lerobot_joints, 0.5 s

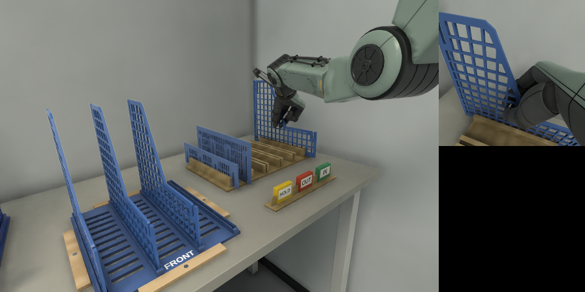R joints 20 31 63 -32 -57 85, 761 -326 110, 47 -3 -88, 4 -100 5, 0, tips 19 46 148, 31 64 150, 9 64 150, -13 48 74. Torso joints 675. Camera 134 346 325, 80 -52 -31, -56 -83 -5
{"j1.pos": 19.8, "j2.pos": 31.3, "j3.pos": 62.7, "j4.pos": -32.1, "j5.pos": -57.5, "j6.pos": 84.9, "grip.pos": 0, "thumb_x.pos": 19.5, "thumb_y.pos": 45.6, "thumb_z.pos": 148.4, "index_x.pos": 30.9, "index_y.pos": 64.2, "index_z.pos": 150.0, "middle_x.pos": 8.5, "middle_y.pos": 64.3, "middle_z.pos": 149.9, "ring_x.pos": -13.3, "ring_y.pos": 48.3, "ring_z.pos": 73.8, "t1.pos": 675.0}

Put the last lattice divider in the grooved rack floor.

{"j1.pos": 19.8, "j2.pos": 31.4, "j3.pos": 68.6, "j4.pos": -30.3, "j5.pos": -62.6, "j6.pos": 81.3, "grip.pos": 0, "thumb_x.pos": 20.5, "thumb_y.pos": 55.3, "thumb_z.pos": 145.4, "index_x.pos": 30.0, "index_y.pos": 59.7, "index_z.pos": 148.5, "middle_x.pos": 7.7, "middle_y.pos": 60.2, "middle_z.pos": 147.8, "ring_x.pos": -13.3, "ring_y.pos": 50.0, "ring_z.pos": 68.8, "t1.pos": 675.0}
